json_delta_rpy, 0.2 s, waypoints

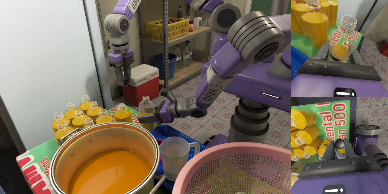R 408 -382 185, 0 0 -100, -100 -10 0, 31. L 407 -273 62, 39 -84 -37, -91 -42 0, 59. Camera 858 252 539, -58 -65 -49, -72 69 -6

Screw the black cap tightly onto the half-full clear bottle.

{"right": {"position": {"x": -1.1, "y": 18.9, "z": 15.5}, "rotation": {"roll": 0.1, "pitch": 0.2, "yaw": 24.1}, "grip": 0.26}, "left": {"position": {"x": 0.1, "y": -0.1, "z": 0.0}, "grip": 0.56}}
